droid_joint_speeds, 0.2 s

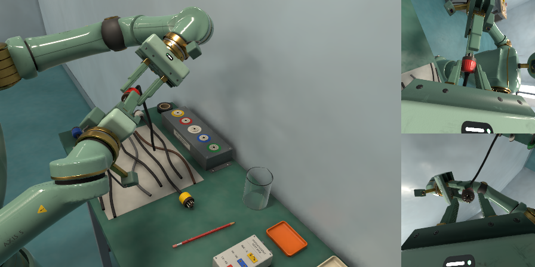R joints 81 -1 -59 70 -64 57 -122, 472 218 1190, -28 96 0, -68 -20 -71, 46. L joints 109 60 -83 78 -69 122 -63, 463 262 1192, -30 -81 -50, -68 -19 71, 30. Torso joints 302. Camera 822 -233 1525, -31 75 -58, 92 40 3

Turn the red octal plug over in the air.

[0.02, -0.19, -0.03, -0.14, -0.02, -0.08, 0.01, 0.59, 0.00, 0.00, 0.00, 0.00, 0.00, 0.00, 0.00, 1.00, 0.000]
